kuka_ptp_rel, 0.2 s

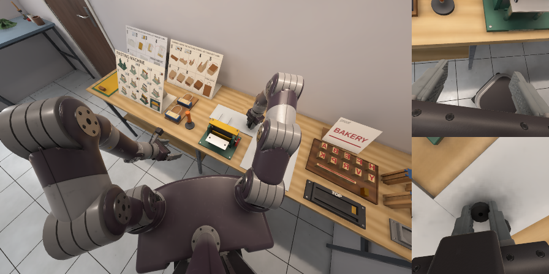R joints 24 50 14 84 1 33 -137, 474 -372 20, 0 1 -100, 93 38 0, 27. L joints 10 -9 51 129 104 35 17, 326 110 131, 36 -50 -79, -80 -60 1, 94. Torso joints 700. Base. Camera 9 -11 752, 50 -7 -86, -15 -99 0

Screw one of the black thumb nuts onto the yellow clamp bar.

R: PTP_REL {A1 -0.23, A2 -3.81, A3 -0.33, A4 2.36, A5 -0.02, A6 1.80, A7 -2.01}
R: GRIP(17.2)
L: PTP_REL {A1 0.05, A2 -0.05, A3 0.02, A4 0.05, A5 -0.01, A6 0.03, A7 -0.05}
